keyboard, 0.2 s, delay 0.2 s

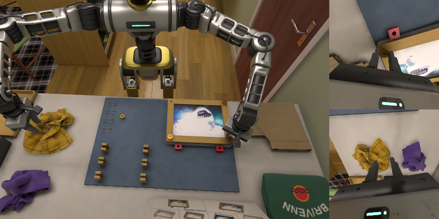R -509 682 337, 0 100 0, 14 0 -99, 33. L 305 837 348, 0 100 0, -84 0 55, 25. Base. Camera 1726, 0 86 52, 100 0 0

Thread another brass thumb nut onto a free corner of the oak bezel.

L> a2 s1 x25
